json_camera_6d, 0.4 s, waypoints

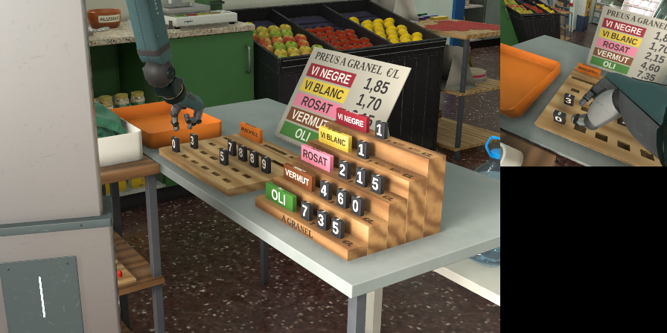R -182 -112 1917, -25 70 67, 88 -12 46, 13, tips 15 27 124, 15 66 126, 6 43 74. Base. Camera 1398, -1 -95 -33
{"arm": {"position": [-0.182, -0.112, 1.917], "rotation": [-0.404, -0.702, 0.586, 0.880, -0.122, 0.460], "gripper": 0.013, "thumb": [0.015, 0.027, 0.124], "index": [0.015, 0.066, 0.126], "middle": [0.006, 0.043, 0.074]}, "base": [0.000, 0.000, 0.000]}

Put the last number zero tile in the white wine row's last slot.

{"arm": {"position": [-0.208, -0.100, 1.953], "rotation": [-0.387, -0.751, 0.535, 0.878, -0.123, 0.463], "gripper": 0.012, "thumb": [0.015, 0.027, 0.124], "index": [0.015, 0.066, 0.126], "middle": [0.006, 0.043, 0.074]}, "base": [0.000, 0.000, 0.001]}
